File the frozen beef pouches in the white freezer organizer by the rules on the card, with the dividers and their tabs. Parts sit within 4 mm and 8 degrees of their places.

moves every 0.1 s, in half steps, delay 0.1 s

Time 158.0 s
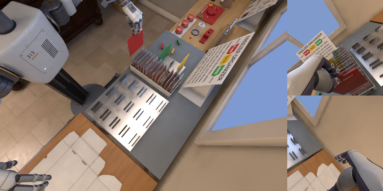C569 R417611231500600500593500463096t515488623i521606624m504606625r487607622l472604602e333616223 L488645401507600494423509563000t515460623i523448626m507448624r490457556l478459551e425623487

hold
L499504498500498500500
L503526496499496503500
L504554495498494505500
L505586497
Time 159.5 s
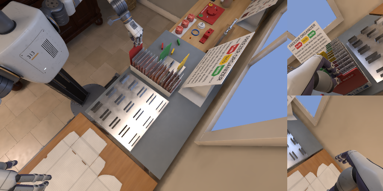C569 R416611231500600500593500463096t515488623i521606624m504606625r487607622l472604602e333616223 L487670401504600494421507560000t515460623i523448626m507447624r490457556l478459551e422625489

L498508501
L502510499
L501510497
L501508497
hold
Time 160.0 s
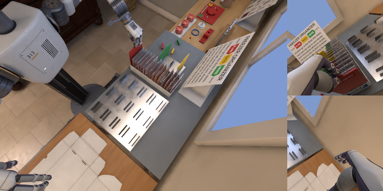C569 R417611231500600500593500463096t515488623i521606624m504606625r487607622l472604602e333616223 L487672401504600494421507560000t515460623i523448626m507447624r490457556l478459551e421625489

hold
hold
L500524500
L502546499
L500560500
L500552500
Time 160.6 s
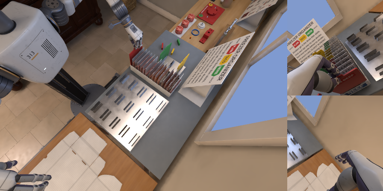C569 R416611231500600500593500463096t515488623i521606624m504606625r487607622l472604602e333616223 L487678401504600494421507560000t515460623i523448626m507447624r490457556l478459551e422625489

L500540500
L500526500t505468484i495518492m498515491
L500514500t501488496i499506498m499506498
L502504499t500501500i499499500m500499500
L502498499t500502500i498497500m500497500
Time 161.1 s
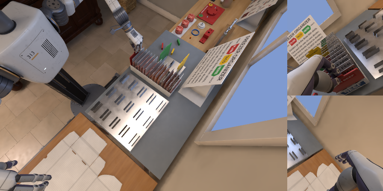C569 R416611231500600500593500463096t515488623i521606624m504606625r487607622l472604602e333616223 L487685401504600494421507560000t516462624i525448626m506447625r490457556l478459551e422626488

Lt500504499i500495499m500495499
Lt500507500i500488500m500492500r500502503l500500503
Lt500506500i500492499m500494500r500501503l500501503
Lt500503501i500496500m500497501r500502506l501502506
L500490500i500501500r500501504
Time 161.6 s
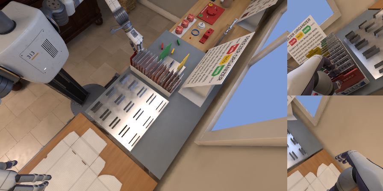C569 R416611231500600500593500463096t515488623i521606624m504606625r487607622l472604602e333616223 L488685401504600494421507560016t515469624i524437625m507438625r490458559l478459554e423627488

L500472500t500499500r500500503l500500503
L511446494r500500502l500500502
L529426487r500500502l500500502
L559432474501500502500
L587460464504502503500r500501501e582510453
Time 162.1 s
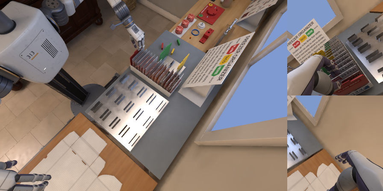C569 R416611231500600500593500463096t515488623i521606624m504606625r487607622l472604602e333616223 L491674400505600494421507560015t515468624i524438625m507438625r490459564l478461559e424626488

L607488454r500501501e594510438
L615500452504502503500r500501501e594506429
L613502453504502503500
L613498453503502501500
L613500453504502500500
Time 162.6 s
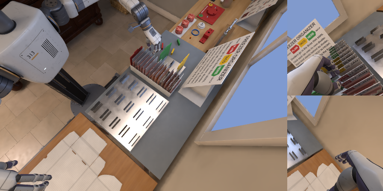C569 R417611231500600500593500463096t515488623i521606624m504606625r487607622l472604602e333616223 L516671389501600497422503562015t515468624i524438625m507438625r490460566l478461559e444628473

L613502453504502500500
L613504453504502500500
L615506452503502501500
L609512454e555500386
L601522456502500499500
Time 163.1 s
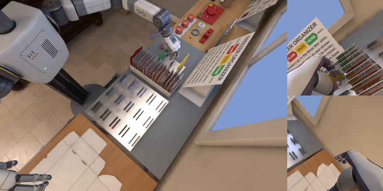C569 R416611231500600500593500463096t515488623i521606624m504606625r487607622l472604602e333616223 L543671378499600499423500564015t515468624i524438625m507438625r490460566l478461559e461631450

L584526466
L558524477
L533518490
L514508497
hold
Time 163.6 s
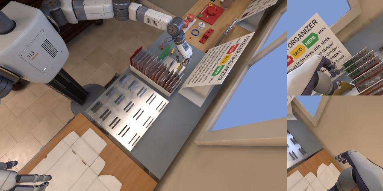C569 R417611231500600500593500463096t515488623i521606624m504606625r487607622l472604602e333616223 L558676371499600500423499564015t515468624i524438625m507438625r490460566l478461559e469631428

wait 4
L500502500
hold
hold
hold
B501501500
L501500502 B503509500
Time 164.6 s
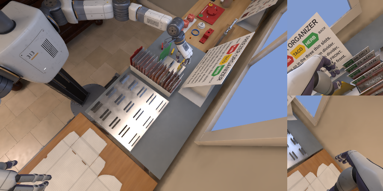C569 R416611231500600500593500463096t515488623i521606624m504606625r487607622l472604602e333616223 L558676371500600500423500564015t515468624i524438625m507438625r490460566l478461559e469632428

B507523500
B511536500
L507506510 B513541500
B511534501
B506518501
